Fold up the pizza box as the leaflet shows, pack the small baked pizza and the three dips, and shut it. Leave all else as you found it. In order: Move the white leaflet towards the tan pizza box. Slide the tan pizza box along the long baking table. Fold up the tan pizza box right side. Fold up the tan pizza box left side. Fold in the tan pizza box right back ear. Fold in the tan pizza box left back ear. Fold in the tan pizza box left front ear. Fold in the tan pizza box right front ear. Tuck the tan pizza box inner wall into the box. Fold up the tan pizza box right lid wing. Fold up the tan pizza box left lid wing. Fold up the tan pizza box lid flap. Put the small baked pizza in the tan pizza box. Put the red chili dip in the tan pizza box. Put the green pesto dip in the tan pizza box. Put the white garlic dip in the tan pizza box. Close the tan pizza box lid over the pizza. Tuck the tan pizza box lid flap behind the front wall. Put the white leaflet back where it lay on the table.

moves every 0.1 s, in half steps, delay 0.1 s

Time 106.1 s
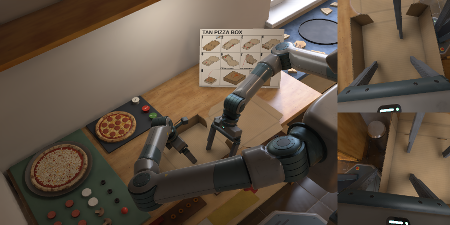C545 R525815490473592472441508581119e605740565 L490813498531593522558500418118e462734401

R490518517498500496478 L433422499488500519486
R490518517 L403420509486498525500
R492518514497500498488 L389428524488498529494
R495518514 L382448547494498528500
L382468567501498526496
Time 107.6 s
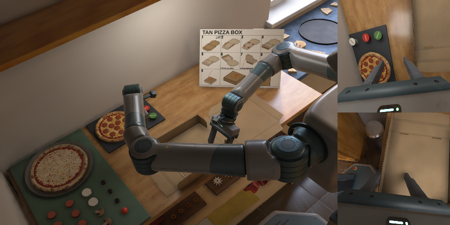C545 R522816493472592472441506581079e605740566 L439795525495597523557522421071e461723427

L500500503
hold
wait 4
L503500502
hold
hold
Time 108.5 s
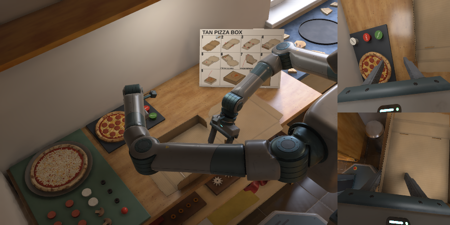C545 R522816493472592472441506581079e605740566 L439796525494597523557522421071e462724427

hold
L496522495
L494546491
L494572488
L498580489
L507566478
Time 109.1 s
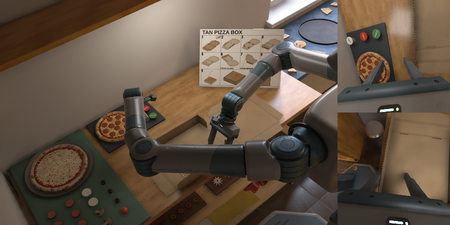C545 R522816493472592472441506581079e605740566 L438801524494597523557522421071e462726426

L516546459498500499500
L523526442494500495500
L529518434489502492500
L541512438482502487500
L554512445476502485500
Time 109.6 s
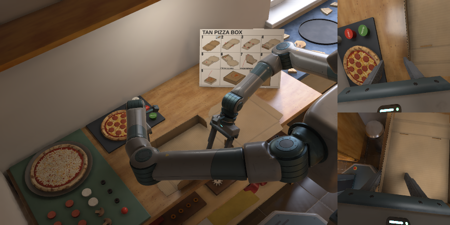C545 R522816493472592472441506581079e605740566 L441811517496598521558519421071e462730421

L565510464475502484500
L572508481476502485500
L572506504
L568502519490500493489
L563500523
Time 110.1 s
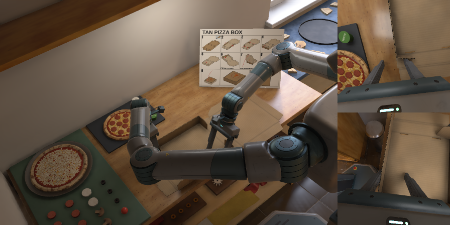C545 R522816493472592472441506581079e605740566 L453813510506600507558502418071e462730423

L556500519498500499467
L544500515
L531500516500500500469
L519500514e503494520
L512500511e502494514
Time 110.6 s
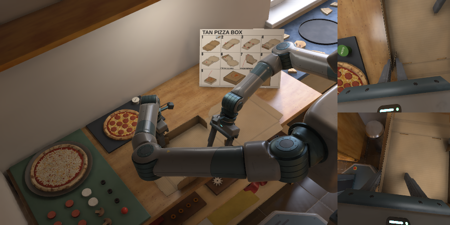C545 R522816493472592472441506581079e605740566 L462813513507600505558500418007e463731427

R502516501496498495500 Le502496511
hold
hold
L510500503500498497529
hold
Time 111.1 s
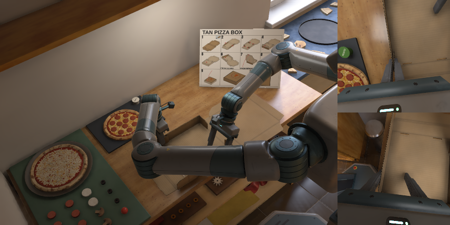C545 R522816494473592473442506581079e605740566 L463813514506600505557501418007e463730428

L506500502
L500498500500498500500
L496498499500498500536
L479496492
L462488481
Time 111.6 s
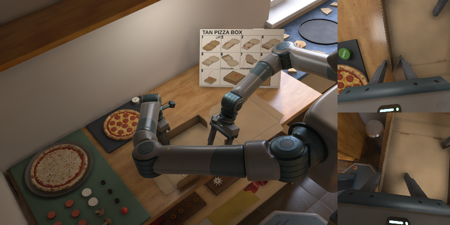C545 R522816494473592473441507581079e605740565 L464813515507600505558500418065e463730428

L449470472
L450448470
L458428476
L474418478
L509434454497500498500
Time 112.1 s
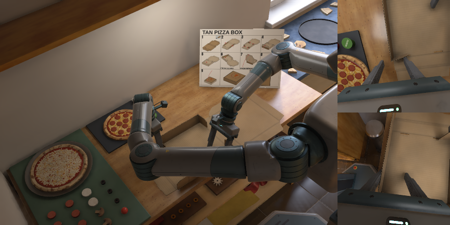C545 R522816494473592473441506581079e605740565 L455807510507600505558500419072e461727423

L540458420492500497500
L566480389491500496500
L577490375490502493500
L582494371490502493500
L585496371489502492500
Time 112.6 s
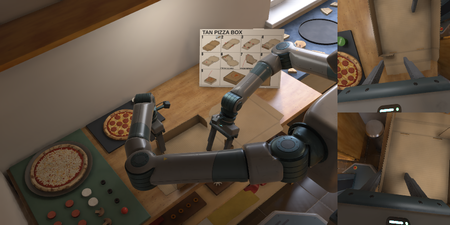C545 R522816494473592473441507581079e605740565 L462798495509600502558497419072e459723410

L586496369489500492500e505490404
L586494369487500490500e507484408
L584494368489500492500
L585494371489500492500
L585494371489500492500
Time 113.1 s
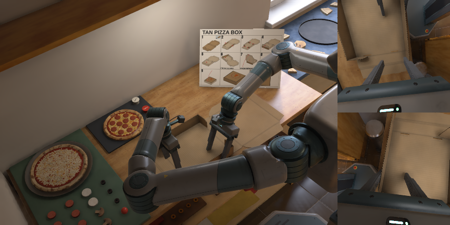C545 R522816494473592473441507581079e605740565 L478797470513599495557489419072e460720390

L585496371487500490500
L582500371487500490500
L577514378489500492500
L557552411
L533588450
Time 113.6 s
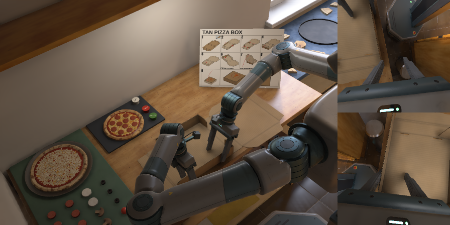C545 R522816494473592473441507581079e605740566 L494797445518598489556480420072e465719371

L500586493
L474562521500500500500e492518527
L456536539505500504500e491508528
L451520548511500508500
L458514559519500512500
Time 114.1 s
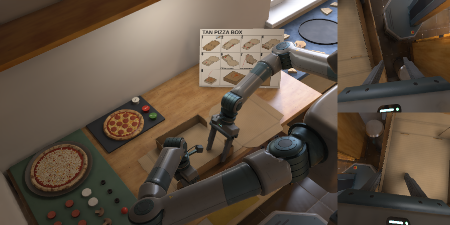C545 R522816494473592473441507581079e605740566 L495810442519597488556479420072e466722370

L469510567524500515500
L489510572525500516500
L507508573522498517500
L527504568516498512500
L541502559510500507489
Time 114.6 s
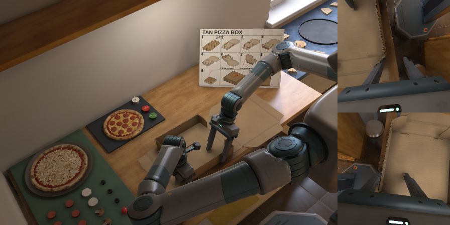C545 R522816494473592473441506581079e605740565 L489813454510599501557495418071e465724374

L543500553
L539500544502500501466
L531498536
L526498522500500500469e493504532
L519498512
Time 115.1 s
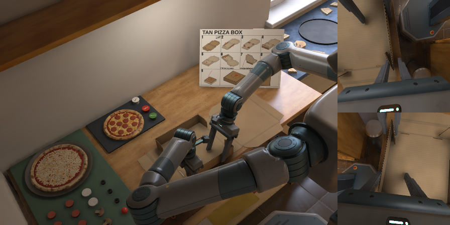C545 R522816494473592473441506581079e605740565 L496813465507600505558500418030e462728384

hold
L515500504
L515500504501502498500
hold
L512500504501504498529
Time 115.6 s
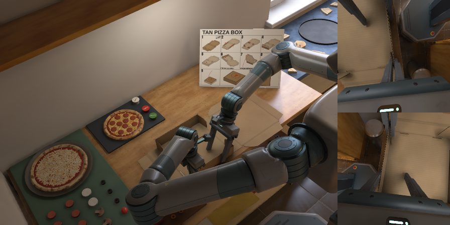C545 R522816494473592473441506581080e605740566 L497813465506600504559500419007e462728386

hold
L504500501
hold
L498498493500500500536
L486496482
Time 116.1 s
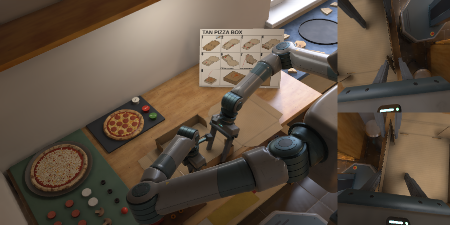C545 R522816494473592473441506581079e605740566 L499813466507600505558500418036e462728387

L470488470
L459470462
L454448461
L464428468
L476418479
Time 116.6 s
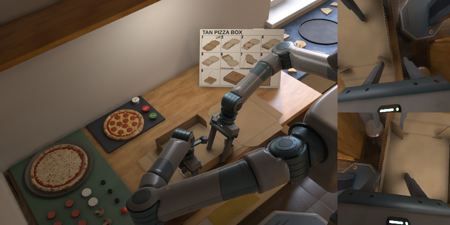C545 R522816494473592473441506581080e605740566 L493809461507600505558500418072e463724378

L488436489
L495462494
hold
hold
hold
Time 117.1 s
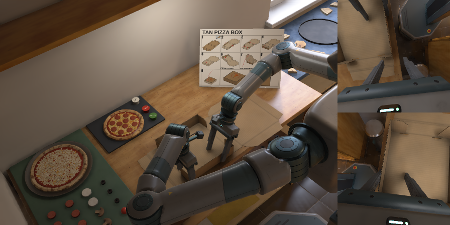C545 R522816494473592473441506581080e605740566 L490799458507600505558500418072e464720373

hold
L491494508500486500505
L481488516498472499510
L472488524498460499500
L468494526497454500505
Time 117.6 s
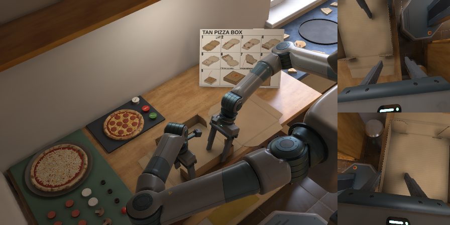C545 R522816494473592473441506581080e605740566 L488798459507600505564499423082e464720374

L467498528497452500500
L465502526496450499505e492496527
L465502526496450499500e492496527
L465502526497450500504
L467502528497450500500
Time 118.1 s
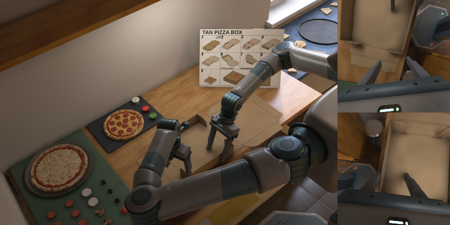C545 R522816494473592473441506581080e605740566 L481797464506600505586497449096e463719378

L465504526497450500505
L465504526497450500500
L465504526497450500505
L467502528497450500500
L467502528497450500505
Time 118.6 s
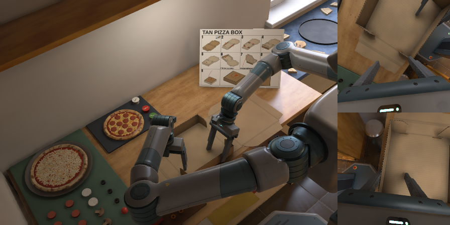C545 R522816494473592473441506581080e605740566 L474798469505600504598496481106e462720382

L467502528497450500500
L465502526497452500505
L465502526497452500500
L465502526497450500505
L467504528497450500500
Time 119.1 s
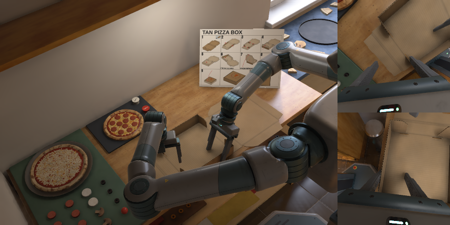C545 R522816494473592473441506581080e605740566 L467799474504600503599496515121e461722387

L465504526497450500505
L465502526497450500500
L468502526497452500500
L470502523497458500500e497498528
L477502518497466500500
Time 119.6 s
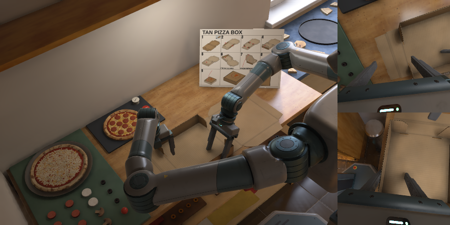C545 R522816494473592473441506581080e605740566 L460800480503600502588496547126e460723393

L485500514499478502500
hold
hold
L500500500500498500500
hold
hold
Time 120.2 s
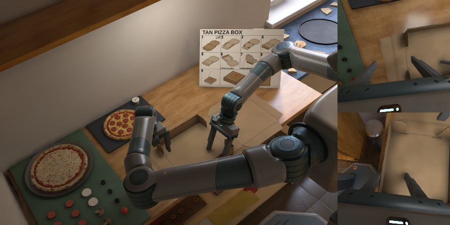C545 R522816494473592473441506581080e605740565 L458800482503600502581497558126e460722396

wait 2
R500516497 L503522502
R496516495 L506546505
L508566506
L507572508
L506568505
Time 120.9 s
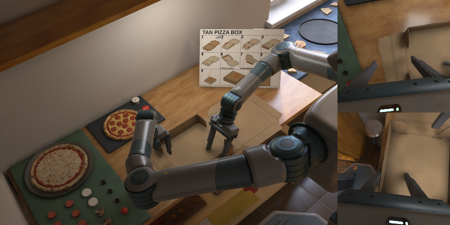C545 R522816494473592473441506581080e605740565 L459807482503600502581497558126e460725397

L505560504
L503546502
L506534505
L514520511
L524510515
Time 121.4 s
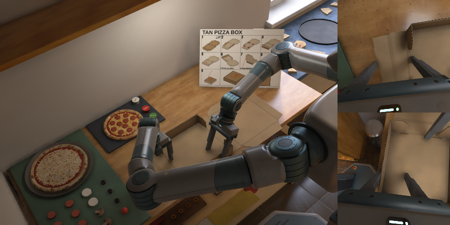C545 R522816494473592473441506581080e604739565 L459817483503600502581497558126e461730399

L522502514
L517498510
L516488509
L517476510
L519462512
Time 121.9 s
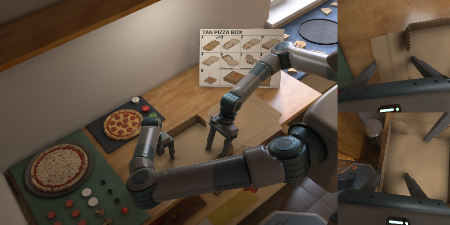C545 R522816494473593474442506581080e604739565 L460817484501600501581498558128e461730400

L524454515
L531448518
L533450520
L514474508505500494500
L492504491506500492500e500496480
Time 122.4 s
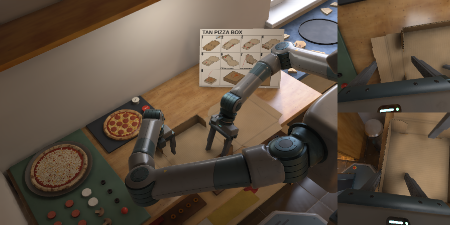C545 R522816494473593474442506581080e604739565 L463808485500600500581499558127e460727401

L474532481
L470546477
L482550487
L495544496
L509530504
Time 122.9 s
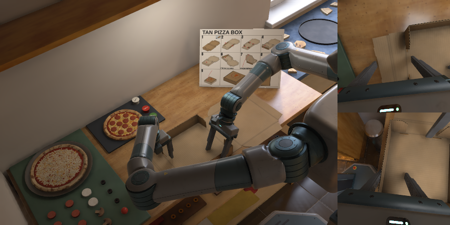C545 R522816494473592473441506581080e605740565 L459815483504600503581495558126e461728398

L517514510501500498500
L519490512506500492500
L519472512510500483500
L522450514516500475500
L527434518519500472500
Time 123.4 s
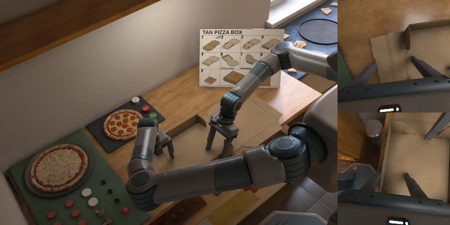C545 R522816494473593474442506581080e604739565 L460816484508600505581491558128e461730398

L536426522518500476500
L544428528514500481500
L550434533
L553440535
L554446538
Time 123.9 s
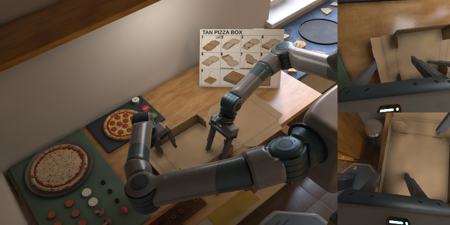C545 R522816494473593474442506581080e604739565 L466802488518597513579477557126e460726394

L548452533504500495467
L508470506e498484503
L462490471501500498460
L419508441500500500471
L398518426500500500471
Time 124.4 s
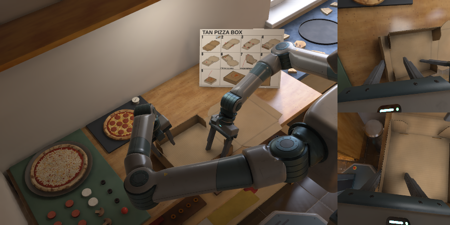C545 R522816494473592473442506581080e604740565 L468796489519597514579476557065e460724396

L389524419
L389526419500500500487
L401526428
L421522443
L448514463
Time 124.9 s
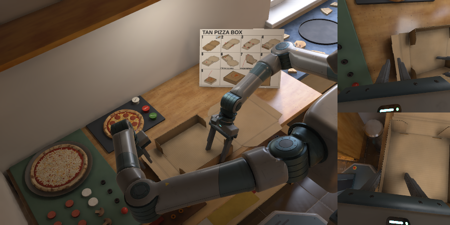C545 R522816494473592473442506581080e604740565 L447801474520597514579475556026e461723386

hold
hold
hold
hold
hold
L500526500
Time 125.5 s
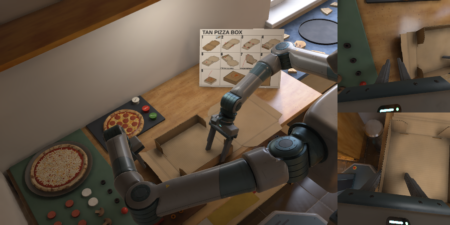C545 R522816494473592473442506581080e604740565 L442802471520597514579476557026e462724384

L500552500
L502574501
L502576504
L518546513
L532510524499500502503
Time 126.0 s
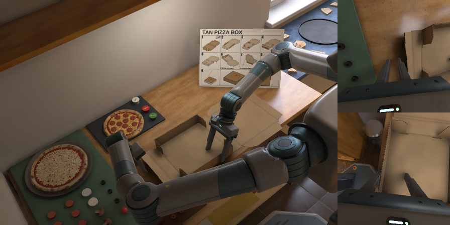C545 R522816494473592473442506581080e604740565 L442813471520597514579476557026e462727385

L543472530e495488516
L544450531498500503508
L543442530496500505500
L546442532494500508514
L549448535492500511500
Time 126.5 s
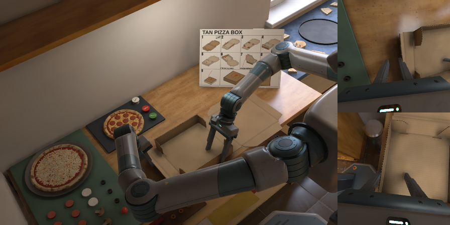C545 R522816494473592473441506581080e604739565 L449807476518598513579478557040e461726387

L552452537490500517503
L554458538488500519500
L559466542487500520500
L562474544487500518500
L563484545489500514500
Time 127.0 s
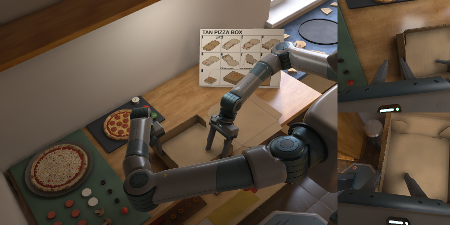C545 R522816494473592473442506581080e604739565 L459799483507600505581492558042e460723394

L563500545492500511500
L559512542494500508500
L543520530
L524524515
L506520505500500500503
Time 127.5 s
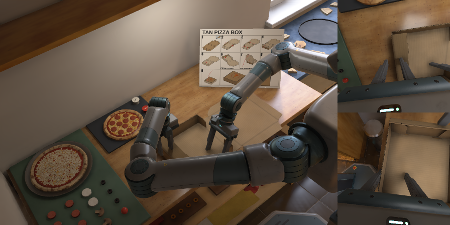C545 R522816494473592473442506581080e604739565 L469799490500600500581500558042e460724406

L495518496
L492516494
L490518493
L494520495
L497524498
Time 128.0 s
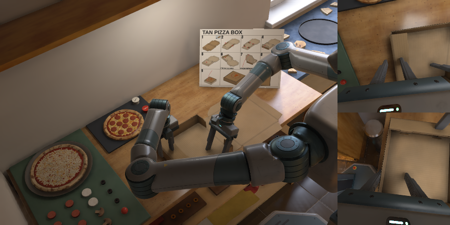C545 R522816494473592473441506581080e604740565 L469802490501600500581499558045e460725406

L498528499
L500532500
L500526500
hold
hold
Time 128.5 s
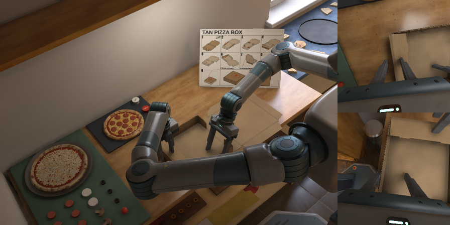C545 R522816494473592473441506581080e604740565 L469805490501600500581499558045e460727406

hold
L503520502499500502492e500500510
L510530507499500502488e501506516
L511540506
L512550507
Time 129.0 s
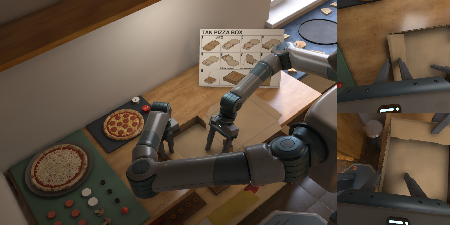C545 R521816494472592473441506581080e604740565 L470806491501600501581499558032e460727407

L512554507
L509544504
L501530498504500495500
L496518495508500489483
L493510492512500484500
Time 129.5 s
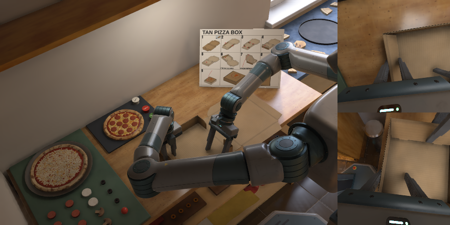C545 R521816494472592473441506581080e604740565 L472814493502600502581497558033e461730410

L495506494512500484472
L498506496501500498500
L498504496490500513500
L500504497493500510500
L500504497498500499500
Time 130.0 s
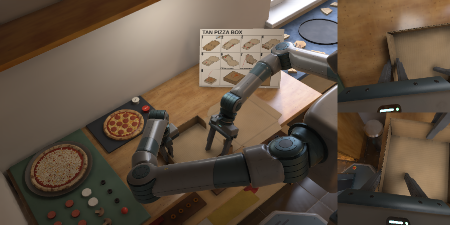C545 R521816494472592473441506581080e604740565 L471814492505600504581494558018e461730405

L498506496499500502500
R505512496495500496510 L498506496493500510500
R505492496 L500506497489500514500
R504464498
R502422501
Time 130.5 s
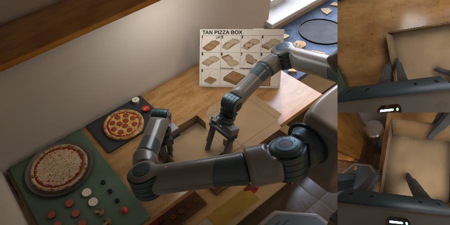C545 R522815493473592473441507581090e604740565 L470814492502600502581498558016e461730407

R497388498498500499500e489428512
R480398483510502507500
R457428467521504516466
R438456453529506522500
R424470448532508527460
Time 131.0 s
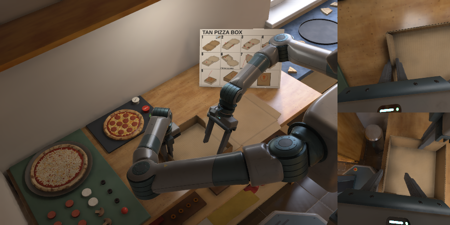C545 R518799491469592478442500582063e600729565 L470814492501600501581499558015e461730408

R412480444534508528467
R399488441534508531461
R386500442531508528500e401502395
R381508443528508529500e409510391
R392514451522506524500e425514401
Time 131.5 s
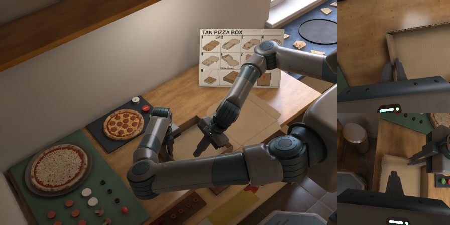C545 R498797480452588500449472581000e582726550 L470814492501600501581499558015e461730408

R410512460517504520500
R444508475
R470502487506502509500
hold
R498500499
